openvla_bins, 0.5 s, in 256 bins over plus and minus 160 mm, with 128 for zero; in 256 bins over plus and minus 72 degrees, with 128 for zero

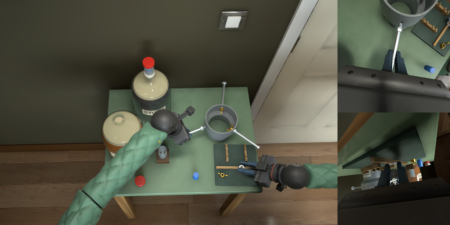R 289 212 1310, -74 -5 67, -42 81 -40, 18. L 73 82 1313, 43 24 87, 37 83 -41, 8. Base. Camera 1297, 0 -44 -90

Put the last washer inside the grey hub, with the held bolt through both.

123 96 90 108 129 142 37 128 128 128 128 128 128 0 128 128 128
